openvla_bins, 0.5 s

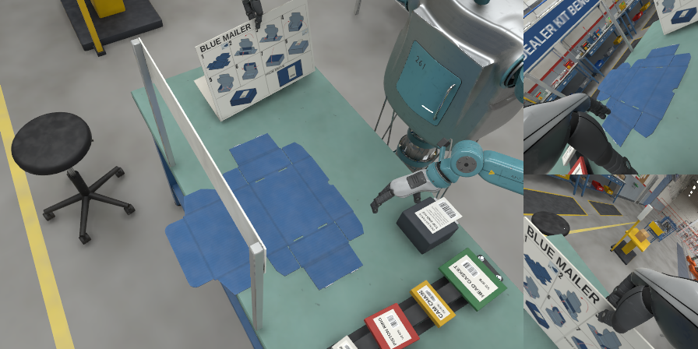R -21 -490 1342, 11 67 74, -62 -53 57, 0, tips 16 34 124, 21 46 124, 5 45 123. L 353 75 1091, -1 56 83, 99 -13 10, 96, tips 15 12 123, 21 -106 124, 4 -106 125. Base. Camera 1135, 0 -56 -83

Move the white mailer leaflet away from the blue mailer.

117 131 152 125 135 134 0 128 128 128 128 128 128 128 128 128 128 128 128 128 128 128 255 128 128 128 128 128 128 128 128 128 128 128 128
